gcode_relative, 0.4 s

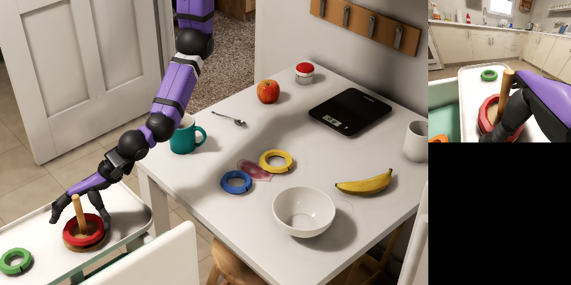R -456 -216 29, -35 -42 -84, -84 54 8, 93, tips 15 -20 117, 22 113 113, 4 114 117, -12 115 114, -28 110 92. Base. Camera -572 -1203 1001, 35 71 -62, 88 -46 -3

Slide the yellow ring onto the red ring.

G91 G1 X8.6 Y-6.4 Z88.0 A0.9 B-0.7 C2.0 S93.1
